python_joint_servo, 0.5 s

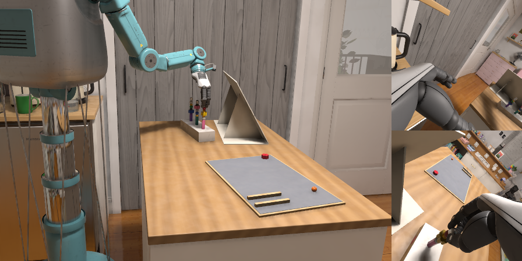R joints 25 10 27 70 -37 -113 111, 334 -503 156, 0 0 -100, -86 -51 0, 4, tips 15 38 123, 24 58 125, 6 56 125. L joints -19 29 20 111 96 -67 12, 326 252 299, -8 -92 -37, -99 4 12, 96, tips 15 12 123, 21 -106 124, 4 -106 125. Torso joints 586. Base. Camera -1132 -957 463, 91 31 -27, 32 -95 2
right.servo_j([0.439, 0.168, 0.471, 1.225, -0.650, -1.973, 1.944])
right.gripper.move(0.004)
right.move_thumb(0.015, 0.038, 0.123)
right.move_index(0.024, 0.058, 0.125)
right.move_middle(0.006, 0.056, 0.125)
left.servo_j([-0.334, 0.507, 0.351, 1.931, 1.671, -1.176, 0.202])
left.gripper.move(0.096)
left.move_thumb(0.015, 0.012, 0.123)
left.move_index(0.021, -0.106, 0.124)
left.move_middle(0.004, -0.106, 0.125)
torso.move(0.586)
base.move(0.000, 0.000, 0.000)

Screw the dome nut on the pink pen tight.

right.servo_j([0.457, 0.170, 0.477, 1.199, -0.656, -1.986, 1.967])
right.gripper.move(0.001)
right.move_thumb(0.016, 0.041, 0.123)
right.move_index(0.023, 0.056, 0.124)
right.move_middle(0.006, 0.055, 0.125)
